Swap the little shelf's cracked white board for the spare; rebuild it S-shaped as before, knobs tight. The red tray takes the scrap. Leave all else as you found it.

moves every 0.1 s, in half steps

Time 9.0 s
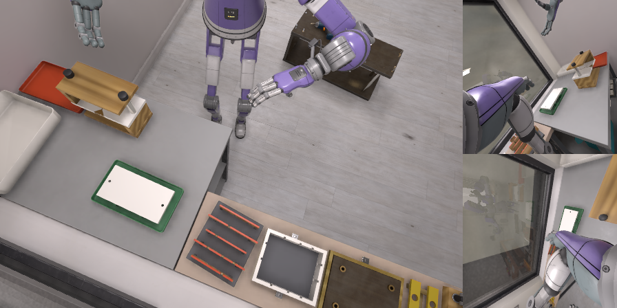C570 R437594362562481424466581452096t515463606i521629607m504630608r487630604e381618465 L535663353461591483583542536096t515536607i521370607m504370608r487369604e616665417

R601472495506452395500
R585458497512454388500
R569450494519454379500e497550439
R546448491527458378500e505544436
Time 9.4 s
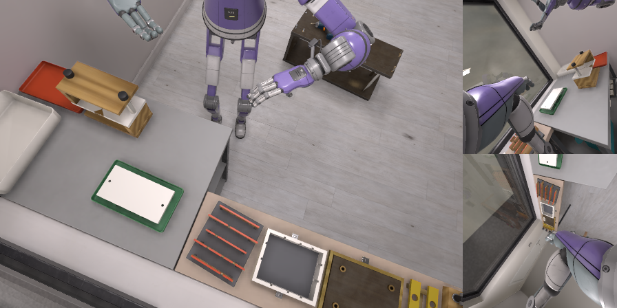C570 R454585361551438440548578460096t515463606i521629607m504631608r487630604e380627454 L535663353461591483583542536096t515536607i521370607m504370608r487369604e616665417

R525448482532460374500e506544438
R505458468539462371500
R488478453545464373500
R478502438551468377500
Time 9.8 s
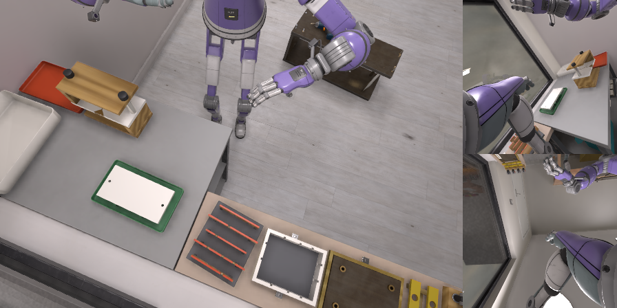C570 R454576355504429429599512494096t515463606i521629607m504630608r487630604e382636441 L535663353461591483583542536096t515536607i521370607m504370608r487369604e616665417

R475530426556472381500
R479558418564478383500e529542433
R489584418565484393500e532536438
R502608422567488398500e534532439
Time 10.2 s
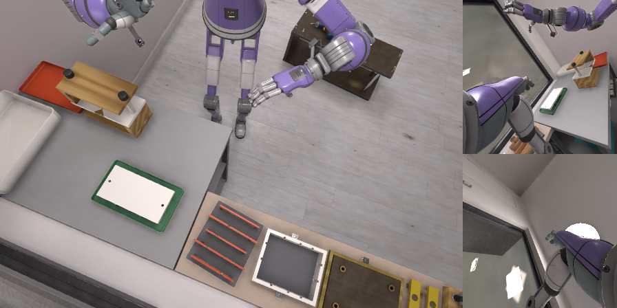C570 R449588338476475406577436498096t515463606i521629607m504631608r487630604e387644427 L535663353461591483583542536096t515536607i521370607m504370608r487369604e616665417

R514628432569494406500e537530440
R529640448569498419500e536526445
R540644465569502430500e538524449
R545640482565506442500e537520453
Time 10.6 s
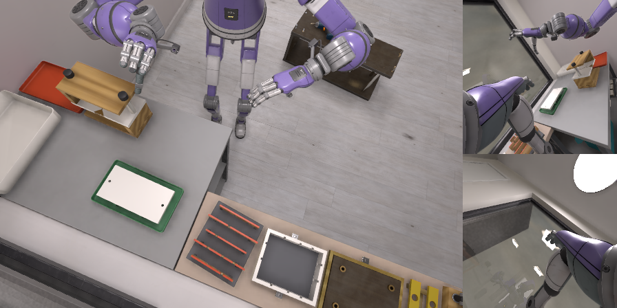C570 R453614327480528406534412466096t515463606i521629607m504631608r487630604e395650416 L535663353461591483583542536096t515536607i521370607m504370608r487369604e616665417

R547636499565510451500e539518457
R546624514559510464500e537514462
R544610524554510472500e534512467
R539596528548510479500e530510471
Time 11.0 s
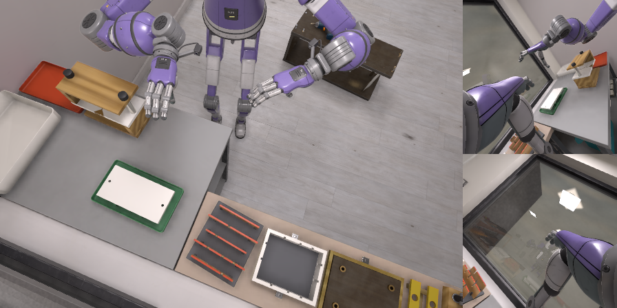C570 R464646329492573432502432427096t515463606i521629607m504631608r487630604e402654408 L535663353461591483583542536096t515536607i521370607m504370608r487369604e616665417

R533578530541510484500e528506474
R527564530535510491500e524506478
R520550529526508494500e519504484
R513536523518506497500e513502489
